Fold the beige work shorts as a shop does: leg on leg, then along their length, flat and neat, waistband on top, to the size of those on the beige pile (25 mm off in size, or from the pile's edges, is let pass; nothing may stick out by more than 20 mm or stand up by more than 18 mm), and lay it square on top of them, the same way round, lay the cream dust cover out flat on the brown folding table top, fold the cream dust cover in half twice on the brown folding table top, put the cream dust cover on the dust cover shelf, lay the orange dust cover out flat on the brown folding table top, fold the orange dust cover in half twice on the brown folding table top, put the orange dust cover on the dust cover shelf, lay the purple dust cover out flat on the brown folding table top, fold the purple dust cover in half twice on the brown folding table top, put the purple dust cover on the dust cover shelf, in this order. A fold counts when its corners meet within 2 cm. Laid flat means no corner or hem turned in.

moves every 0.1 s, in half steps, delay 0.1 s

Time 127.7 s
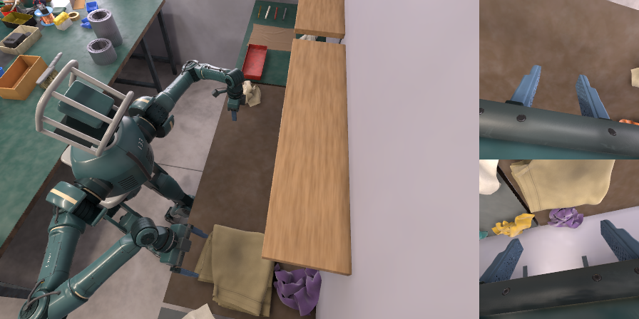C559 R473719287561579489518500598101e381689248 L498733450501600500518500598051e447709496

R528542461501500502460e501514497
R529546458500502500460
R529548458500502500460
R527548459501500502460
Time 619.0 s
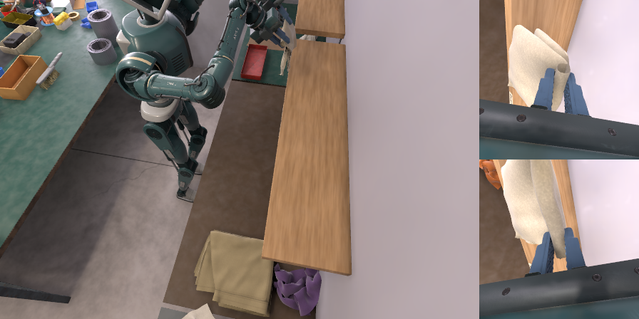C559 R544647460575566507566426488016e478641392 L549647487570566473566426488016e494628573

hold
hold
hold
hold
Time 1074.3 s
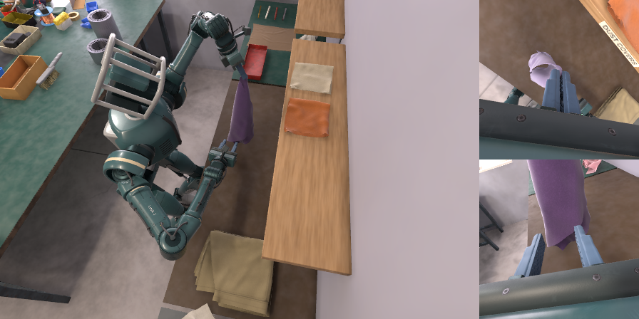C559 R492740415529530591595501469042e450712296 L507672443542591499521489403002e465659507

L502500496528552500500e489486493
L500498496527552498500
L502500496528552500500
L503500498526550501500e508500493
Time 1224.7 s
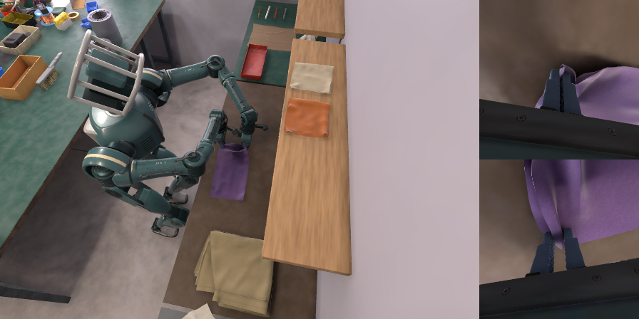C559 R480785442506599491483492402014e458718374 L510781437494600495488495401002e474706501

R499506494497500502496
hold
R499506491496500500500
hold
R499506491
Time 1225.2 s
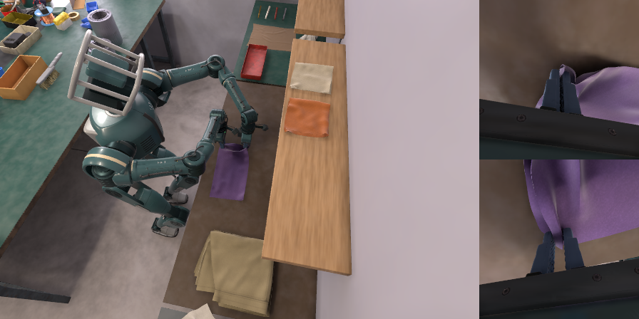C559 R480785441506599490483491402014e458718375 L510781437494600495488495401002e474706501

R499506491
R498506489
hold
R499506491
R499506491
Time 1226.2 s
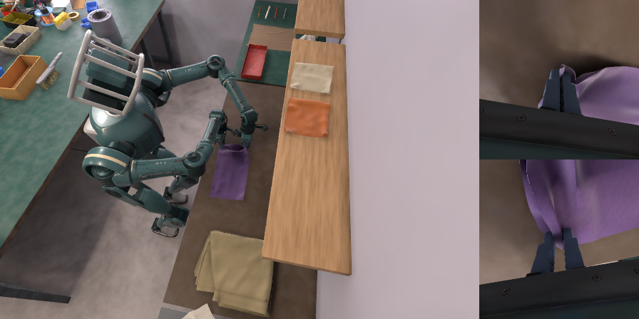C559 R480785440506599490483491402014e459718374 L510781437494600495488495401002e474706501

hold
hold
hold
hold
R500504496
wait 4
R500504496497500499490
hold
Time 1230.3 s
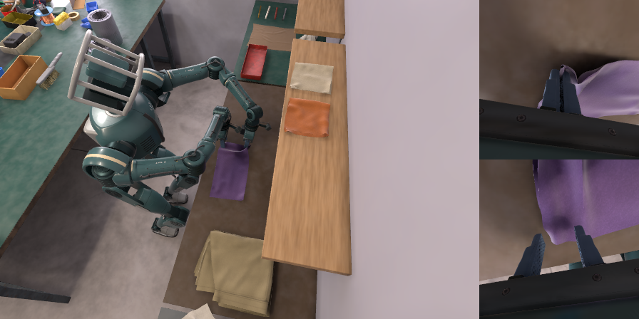C559 R482780444500600494482494402043e458717376 L510781438482597481484478404002e473711504

R504498507501500502500 L501502502495500503500
hold
hold
R500500500
hold
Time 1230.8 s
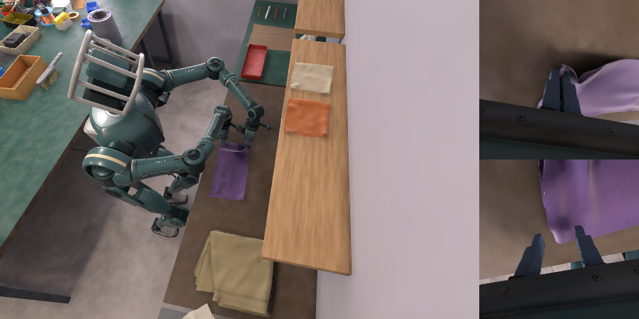C559 R483780445500600495482495402043e458717377 L510781438481596479484476404002e472712504

hold
R504500500
R509502499
R509510499
R504518500
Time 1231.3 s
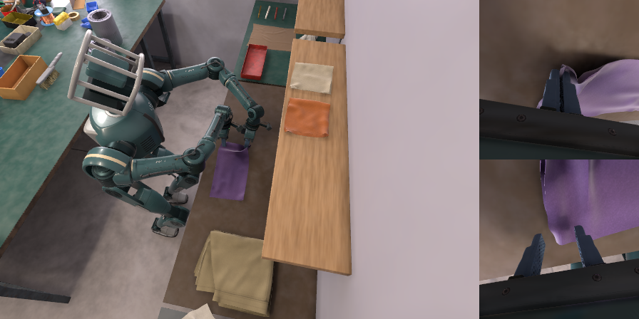C559 R484780445500600495482495402043e458718377 L510781438481596479484476404002e472712504

R502518499
R500516500
R500512500
R500508500
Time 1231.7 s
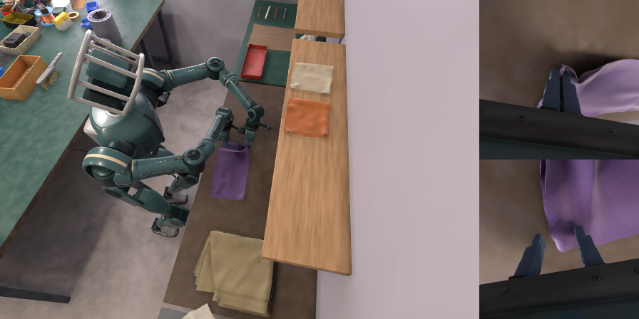C559 R484784445500600495482495402043e458720378 L510781438481596479484476404002e472712504

hold
hold
hold
R500502500
R500504500
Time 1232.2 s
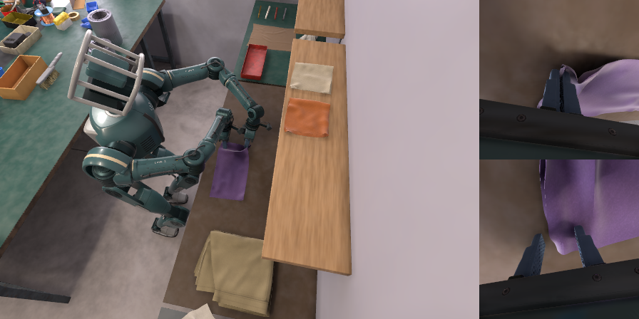C559 R484785445500600495482495402043e457720378 L510781438481596479484476404002e472712504

R500506500
R500506500
R500506500
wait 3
R500506500500500500496
R499506498
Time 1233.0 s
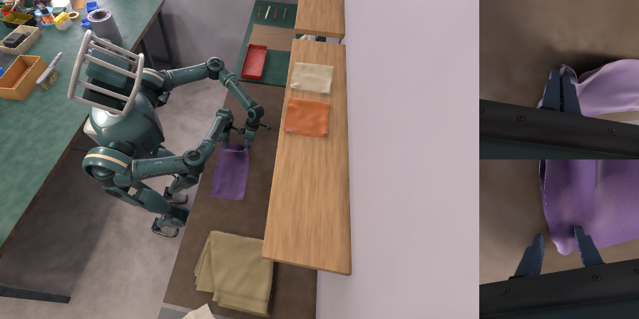C559 R484786445500600495482495402042e457721377 L510781438481596479484476404002e472712504

R501506497
R500504496496500500496
R499504494
R499506494498500501496
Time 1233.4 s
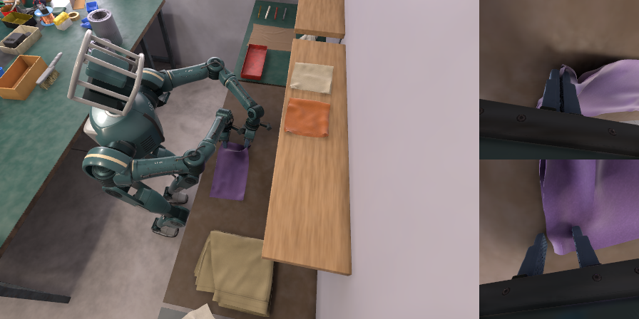C559 R484786445500600495482495402036e457721378 L510781438481596479484476404002e472712504

R499506491498500501500
R499504491497500502496
R499506491496500500500
R499506494497500499496
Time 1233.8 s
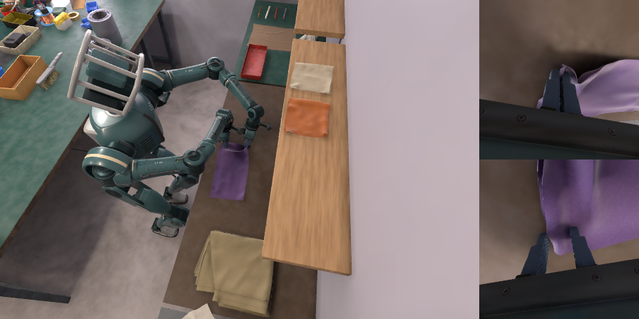C559 R484786444499600494482494402030e458721377 L510781438481596479484476404002e472712504

R499506491
R499506491497500502496
R499506491
R499506491496500500496
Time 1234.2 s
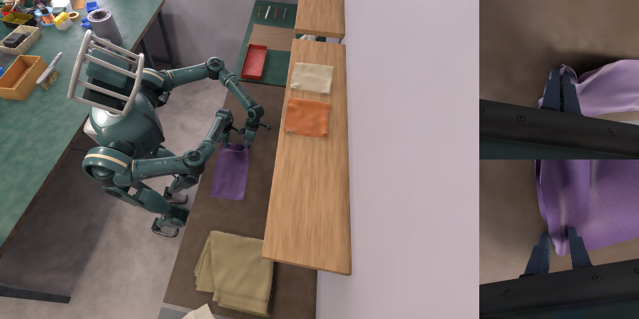C559 R484786443499600494482494402025e458721377 L510781438481596479484476404002e472712504

hold
R499506491496500500496
R499506491
R499506491
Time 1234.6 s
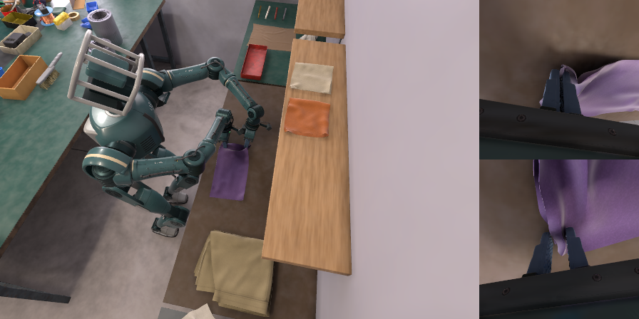C559 R484786443499600493482493402020e458720377 L510781438481596479484476404002e472712504

R498506489
R499506491
hold
hold
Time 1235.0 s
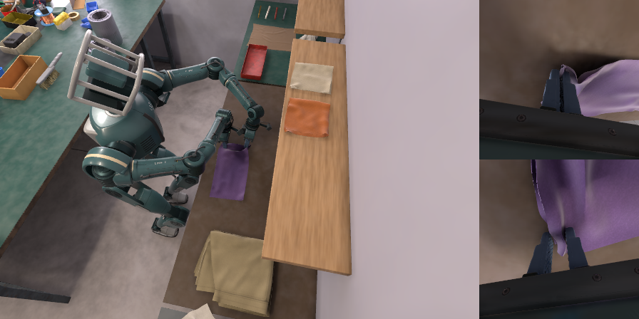C559 R484786442499600493482493402019e458720376 L510781438481596479484476404002e472712504

R499506494497500499496
R500506496
R501506497497500502496
hold
R501504497497500499496
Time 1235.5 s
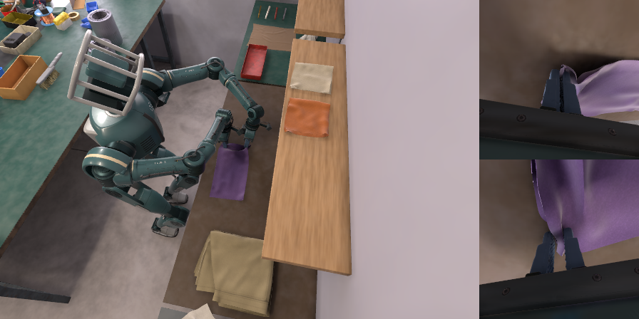C559 R484786442499600492482492402014e458720377 L510781438481596479484476404002e472712504

R502504499497500499500
R500506500
R500506500498500501497
R501506502
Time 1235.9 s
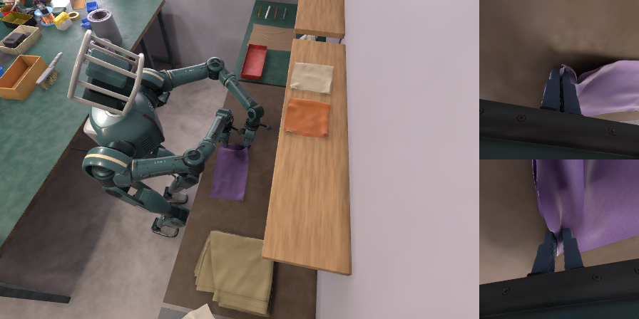C559 R484785442499600491482491402012e457720378 L510781438481596479484476404002e472712504

R501504502498500501497
R501506502497500499500
R501506502497500499497
R501504502
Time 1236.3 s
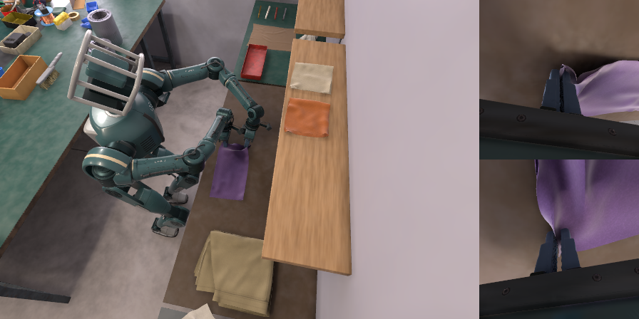C559 R484785443499599489483489402004e457720379 L510781438481596479484476404002e472712504

hold
R501506502500500500497
hold
hold
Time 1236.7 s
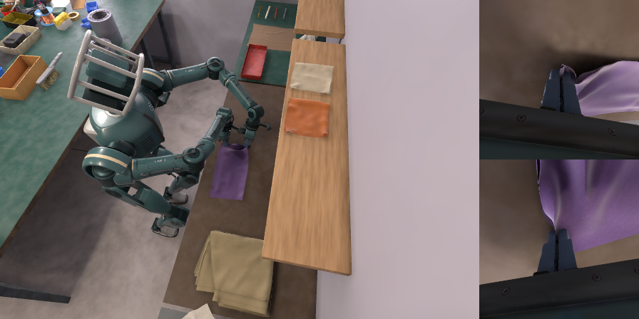C559 R484785443499599489483489402002e457720380 L510781438481596479484476404002e472712504

R500506500500500500506
R500502500
R500498500502500499500 L500498500503500498500
R500492496502500496500 L501494497506500499500
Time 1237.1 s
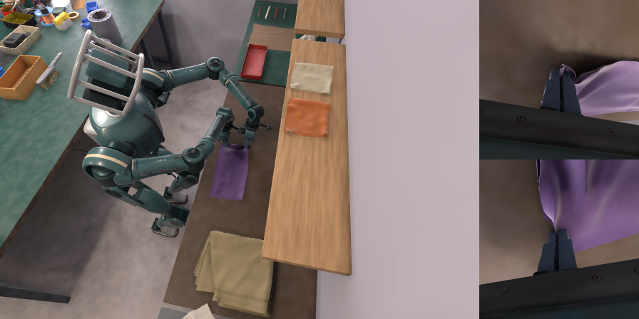C559 R484785443499599489483489402002e457720380 L510781438482596480484477404002e472711504

R499484494 L500490496508500498500
R499480491501498497500 L500488496507500496500
R498478492501498495500 L499486494507500496500
R498480489503500494500 L498486492509500495500
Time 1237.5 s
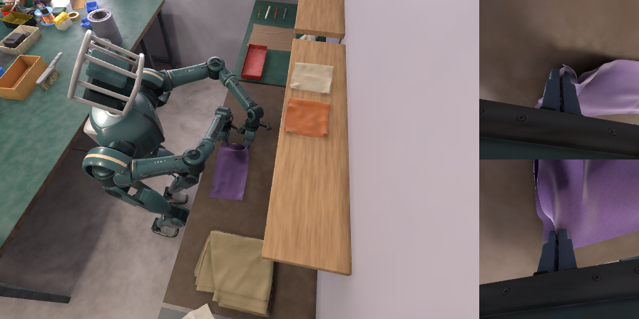C559 R484782442502599490483490402002e458718376 L510779437483597485484482403002e473709502

R497482488504500495500 L498484489509500495500
R499484487502500496500 L498484489507498496500e503482489
R497484488502500496500 L497486490505498497500e503482489
R497488490 L498488492503500498500
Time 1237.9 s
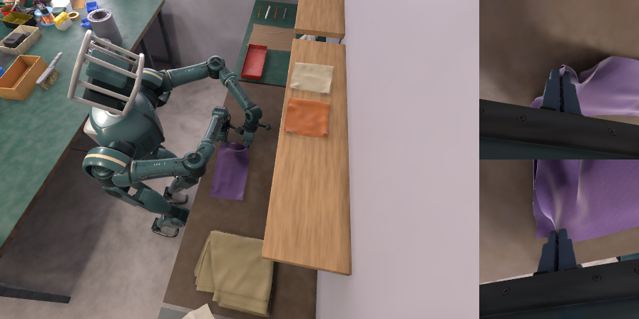C559 R484778439506600492483493402002e459716370 L510776435487599490484488402002e474705500

R499492494 L499490494
R501496497499500498500 L501494497502500499500
R500498500 L501498497
hold
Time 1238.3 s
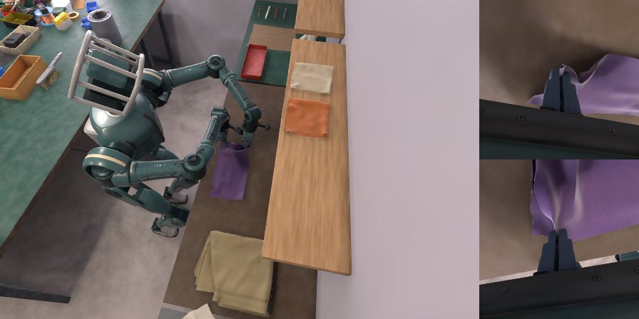C559 R483776438507599493483494402002e460715369 L510774434488599492484490402002e475704499

hold
R500500500
R501500502502500499540
R503500505503500501540 L501500502498500501500
R503502510503500501540 L501498502495502503500
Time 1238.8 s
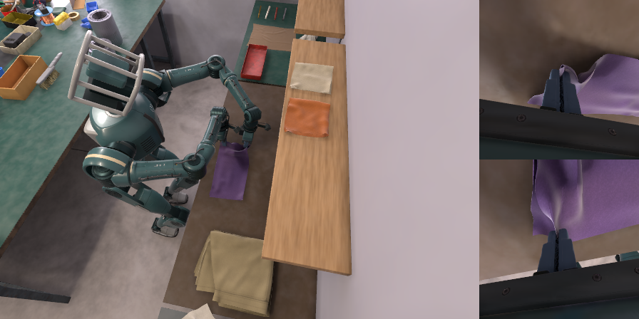C559 R484776438507600493483495402008e460715369 L510774434488599492484490402002e475705499

R504502514503500501537 L501498502493502504500
R503502517 L501498502495500503500
R506502518503500501500 L501496502496500505500
R506502518 L501496502494502506500
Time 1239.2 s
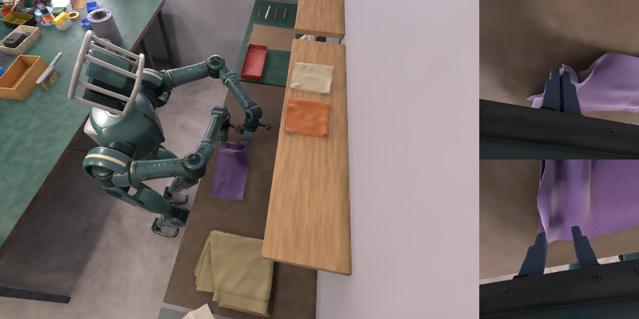C559 R484777441507600495483496402044e459716372 L510773434485598488483485402002e474706500

R504502514503500501500
R503502512 L500498500497500502500
R502502508503500501500 L500498500497500502500
R501502506
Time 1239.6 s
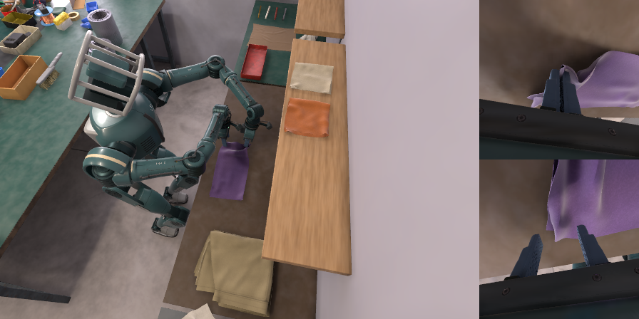C559 R485777444506600497483498402050e459717374 L510773434482597485483482403002e474706501

hold
hold
hold
R506498499500500496496 L500500500502500503500
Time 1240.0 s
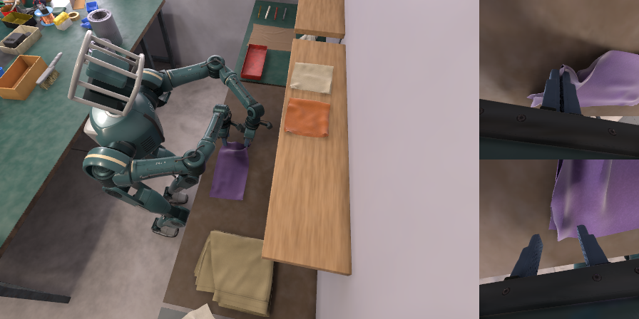C559 R485777445506600497483499402049e459717375 L510773434482597484483481403002e474706501

R512498497499500491500 L500500500503500505500
R520498495497500488496 L498502501504502507500
R525498495498500485500 L498502501505502509500
R523504496500498484500e502486496 L498500501505500509500
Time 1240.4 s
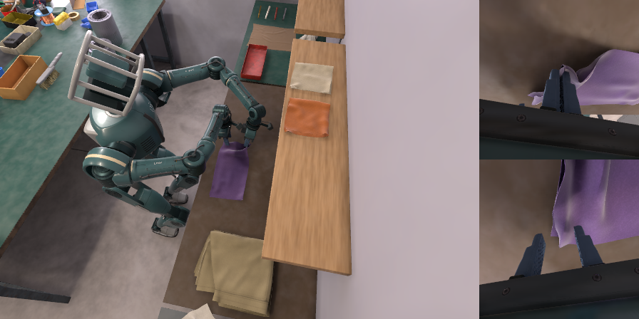C559 R489777444515599497483499402041e459716374 L510773435477596487483483403002e475707498

R517512497498498485500e501494502
R511520498498500489500e499506503 L500498500501500502500
R503524501499500494500
R502524499500500496503 L500502500
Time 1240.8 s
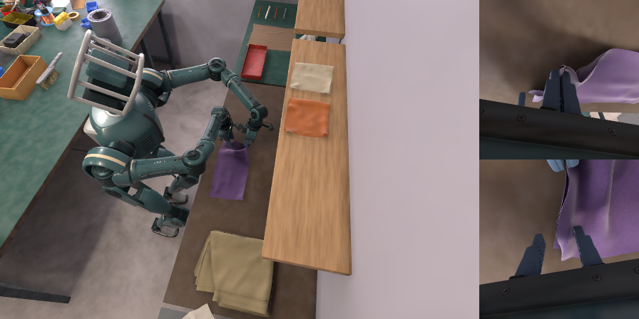C559 R492781444523597496483500401041e459716374 L510773435474596489484484403002e475707497

R501520502
R500516500500500500496
R500510500
R502506499
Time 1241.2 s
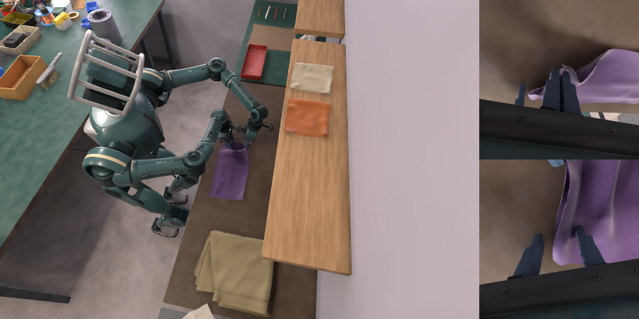C559 R492784444524597496483500401044e458718374 L510773435474596489484484403002e475707497

R502502499500500500506
R500500500
hold
hold
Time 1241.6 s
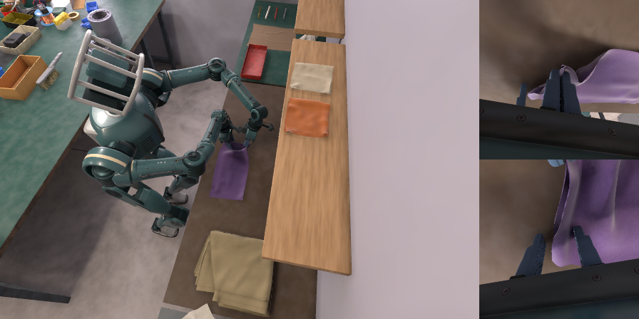C559 R492784444524597496483500401040e458718374 L510773435474596489484484403002e475707497

hold
hold
R502500499500502500500
R503502501
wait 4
R500502500
hold
R500504500
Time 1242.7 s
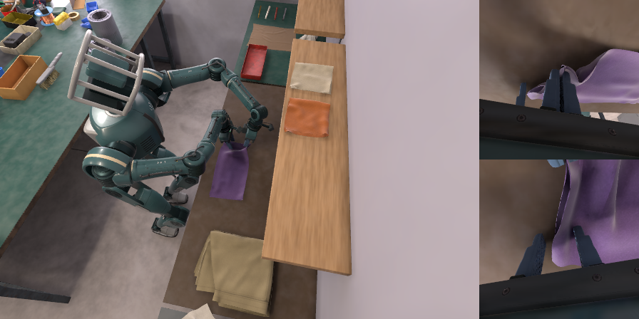C559 R492785444524597496482500402041e458718375 L510773435475596489484484403002e475707497

R500506500
hold
R500506500501500502500
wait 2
R500504500500500500496
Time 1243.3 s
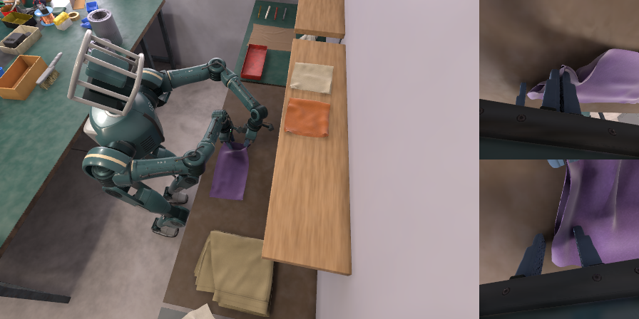C559 R492785444523597496482500402041e458719375 L510773435475596489484484403002e475707497

R499504498
R499504498500500500496
R498504497502500499496
hold
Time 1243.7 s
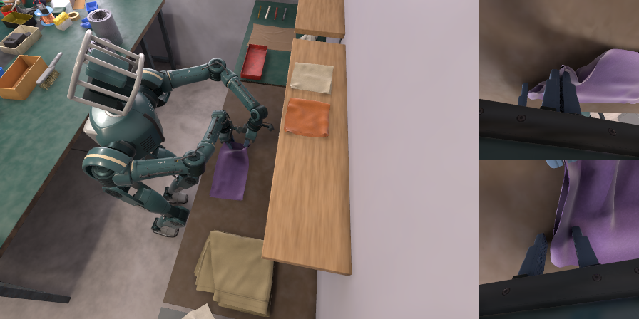C559 R492785443524597495482500402033e458719374 L510773435474596489484484403002e475707497

R501504497501500502496
R500504496
R499506498500500500496
R499504498
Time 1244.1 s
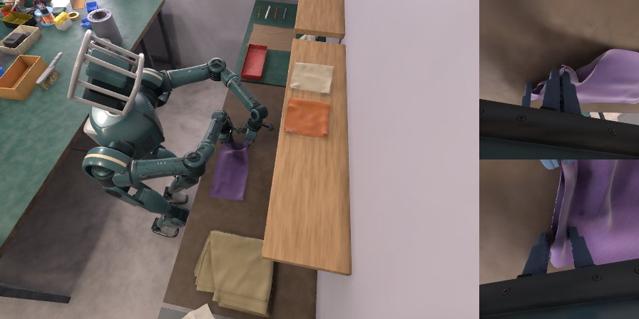C559 R492785443523597495482500402026e459719374 L510773435475596489484484403002e475707497

R499504498500500500496
hold
R498504497500500500496
hold
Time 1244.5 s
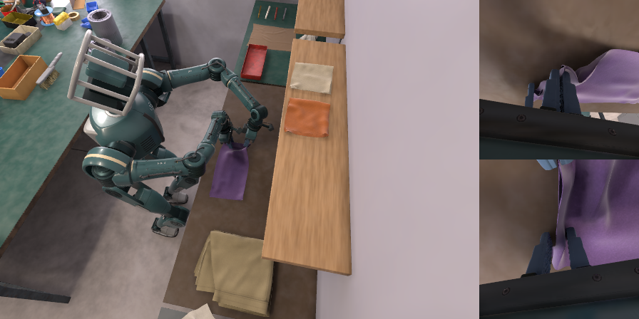C559 R492785442523597495482500402019e459718373 L510773435474596489484484403002e475707497

R500504496501500502497
hold
R498506497500500500500
R498504497
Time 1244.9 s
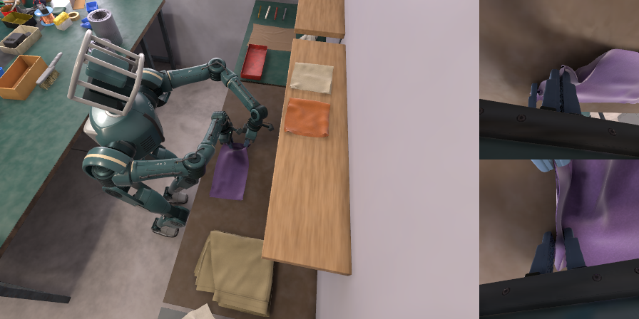C559 R492785442523597496482500402016e459719372 L510773435474596489484484403002e475707497

R497504495
hold
R500506496
hold
hold
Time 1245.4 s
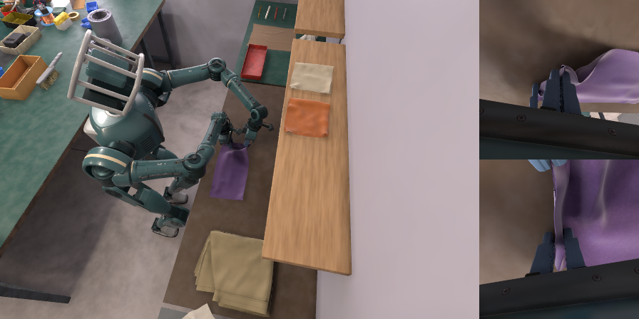C559 R492785441524597496482500402015e459719372 L510773435475596489484484403002e475707497

R498506497500500500496
hold
hold
R499504498499500503497
hold
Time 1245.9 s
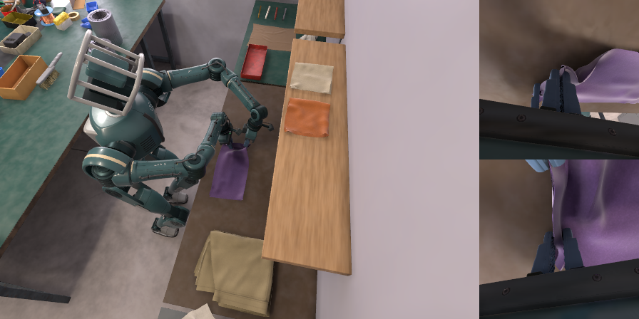C559 R492785441524597496482500402012e459719371 L510773435474596489484484403002e475707497

R499506498500500500497
hold
R497504499
hold
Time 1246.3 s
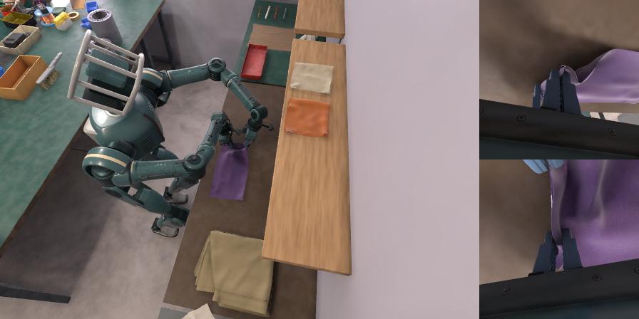C559 R492785441524597496482500402010e459719371 L510773435474596489484484403002e475707497

R499506498498500501497
hold
R498504497
hold
